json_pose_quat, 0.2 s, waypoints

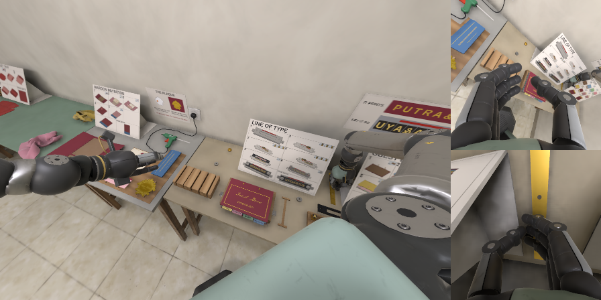R 265 -766 19, -16 -15 -98, 72 65 -22, 0, tips 0 -8 144, 23 2 146, 0 6 147, -23 2 146. L 525 22 361, 41 -68 -60, -41 -73 55, 16, tips 0 18 144, 23 -16 147, 0 -16 147, -23 -16 146. Base. Head -26 46. Camera 126 -37 755, 62 -30 -72, -44 -90 0
{"right": {"position": [0.265, -0.766, 0.019], "rotation": [0.044, -0.403, -0.908, 0.102], "gripper": 0.000, "thumb": [0.000, -0.008, 0.144], "index": [0.023, 0.002, 0.146], "middle": [0.000, 0.006, 0.147], "ring": [-0.023, 0.002, 0.146]}, "left": {"position": [0.525, 0.022, 0.361], "rotation": [0.347, 0.887, -0.122, 0.281], "gripper": 0.016, "thumb": [0.000, 0.018, 0.144], "index": [0.023, -0.016, 0.147], "middle": [0.000, -0.016, 0.147], "ring": [-0.023, -0.016, 0.146]}, "base": [0.000, 0.000, 0.000], "head": [-0.453, 0.807]}

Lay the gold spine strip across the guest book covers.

{"right": {"position": [0.265, -0.765, 0.020], "rotation": [0.045, -0.403, -0.909, 0.097], "thumb": [0.000, -0.006, 0.143], "middle": [0.000, 0.003, 0.146]}, "left": {"position": [0.525, 0.023, 0.361], "gripper": 0.017, "thumb": [0.000, 0.019, 0.144], "index": [0.023, -0.016, 0.146], "middle": [0.000, -0.017, 0.146]}, "head": [-0.452, 0.808]}
